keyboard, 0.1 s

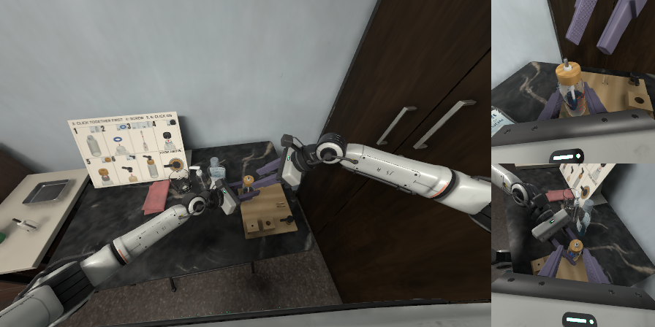R 45 462 347, -62 76 22, 32 -1 95, 50. L 29 573 381, 74 44 52, 58 0 -82, 47. Base. Head -4 48. Camera 1349, 0 74 67, 100 0 0

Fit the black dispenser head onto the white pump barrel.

R> d12 f5 s10 q4 x6 L> x7
